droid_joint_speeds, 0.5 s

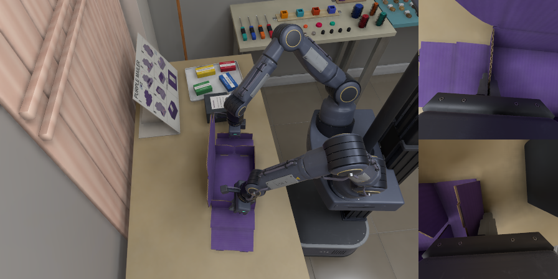R joints -7 49 15 89 -41 59 47, 502 -86 815, -1 -8 -100, -3 -100 8, 0. L joints -3 31 -11 109 -34 19 19, 514 251 818, 36 -1 -93, -2 -100 0, 3. Torso joints 440. Base. Camera 524 707 1928, 7 -57 -82, -100 -4 -5

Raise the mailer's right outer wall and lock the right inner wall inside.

[0.55, -0.17, 0.45, 0.12, 0.43, -0.28, -0.46, 1.00, 0.00, 0.00, 0.00, 0.00, 0.00, 0.00, 0.00, 1.00, 0.000, 0.000, 0.000, 0.000]
